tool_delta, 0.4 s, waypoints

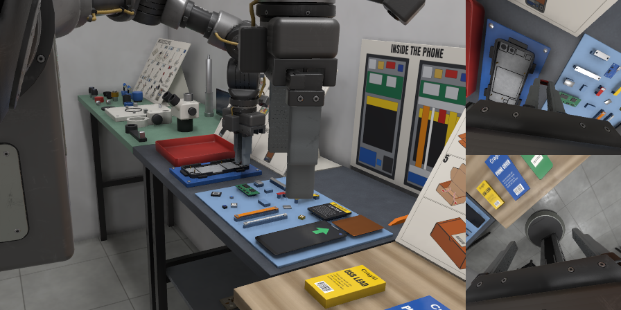R 50 126 389, 0 100 0, 4 0 -100, 110. L 27 351 1073, 0 100 -1, 61 -1 -79, 16. Base. Camera 1188, 0 30 95, 100 -1 0

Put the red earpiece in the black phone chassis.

R500500500 L536445510500501518498 B500500500
